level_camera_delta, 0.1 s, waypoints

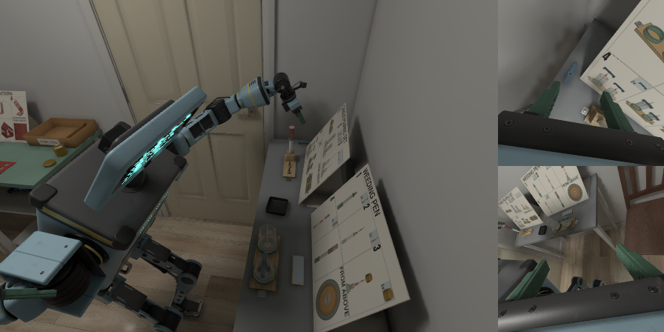R -370 458 156, 71 62 33, 8 40 -91, 110. L 215 603 1116, 46 88 9, 19 0 -98, 66. Base. Camera 782, -3 62 78, 100 5 0

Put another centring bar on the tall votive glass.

L507552513500506500500 B500500500
